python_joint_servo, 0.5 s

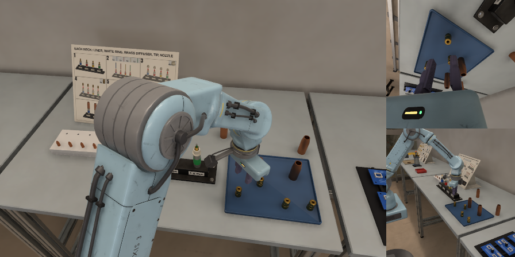R joints 22 31 -14 101 -6 58 -2, 492 -261 121, 0 1 -100, 80 60 1, 30. Torso joints 506. Base. Camera 48 -173 717, 71 6 -70, 6 -100 -3
arm.servo_j([0.377, 0.538, -0.236, 1.769, -0.099, 1.004, -0.034])
arm.gripper.move(0.030)
torso.move(0.506)
base.move(0.000, 0.000, 0.000)

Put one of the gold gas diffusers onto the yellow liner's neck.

arm.servo_j([0.693, 0.650, -0.059, 1.652, -0.212, 0.985, -0.763])
